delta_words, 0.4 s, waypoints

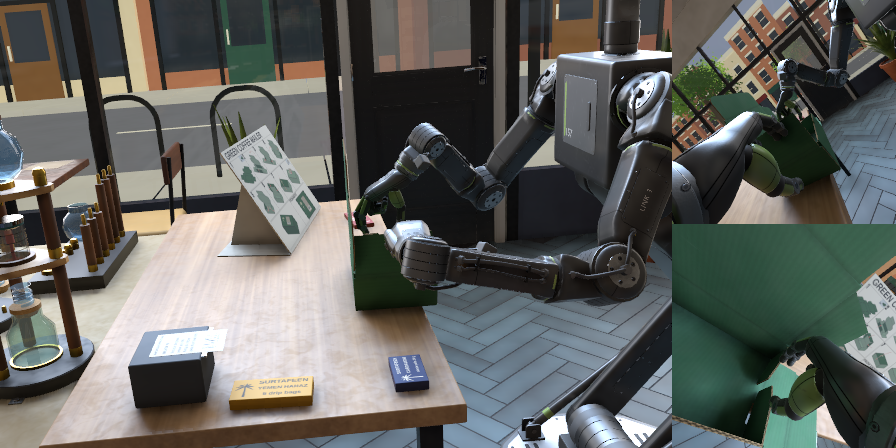R 72 462 1440, -3 100 -1, -100 -3 5, 55, tips 13 14 123, 23 83 125, 7 86 125, -10 40 65, -22 39 59. L 112 433 1138, -3 76 65, 5 65 -76, 70, tips 15 -5 124, 24 -89 125, 7 -89 125, -10 -41 66, -22 -39 60. Base. Camera 1329, -2 29 96, 100 7 0

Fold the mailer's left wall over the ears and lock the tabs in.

R right 1 down 9 tipaway 0 open 17t504487501i500507500m500501500r500500501l500500500 L left 15 down 4 away 49 tipnear 6 cw 3 close 1t500500500i500500500m500500500r500500500l500500500 B500500500
